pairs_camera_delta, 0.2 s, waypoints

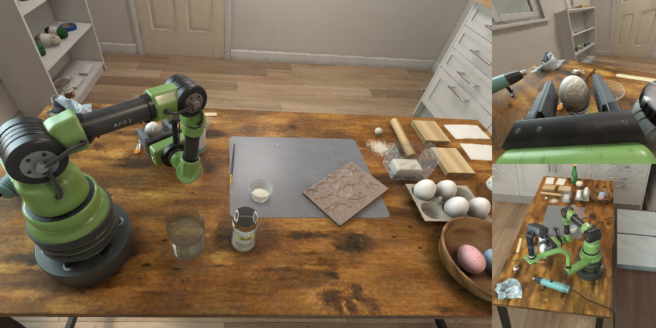R -247 -89 784, -64 -59 49, 77 -42 48, 59. Camera 584, 6 -71 -71

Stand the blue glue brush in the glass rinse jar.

position x=+5 y=+0 z=-10
